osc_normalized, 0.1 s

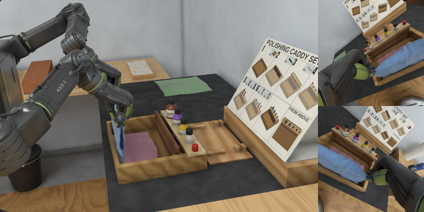R 436 -238 177, 0 5 -100, 100 3 1, 0, tips 16 39 126, 18 52 126, 6 45 62, -10 43 56, -22 42 51. L 428 -20 180, 1 -5 -100, -100 -5 -1, 0, tips 15 -38 125, 16 -53 126, 6 -45 63, -10 -43 56, -22 -42 51. Base. Camera 386 -1121 591, 17 91 -39, 98 -20 -5

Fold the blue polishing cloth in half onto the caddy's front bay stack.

[-0.006, 0.000, -0.017, 0.000, 0.000, 0.000, 1.00, 0.000, 0.000, 0.000, 0.000, 0.000, 0.000, 0.000, 0.000, 0.000, 0.000, 0.000, 0.000, 0.000, 0.000, 0.000, -0.002, -0.001, -0.016, 0.000, 0.000, 0.000, 1.00, 0.000, 0.000, 0.000, 0.000, 0.000, 0.000, 0.000, 0.000, 0.000, 0.000, 0.000, 0.000, 0.000, 0.000, 0.000, 0.000, 0.000, 0.000]
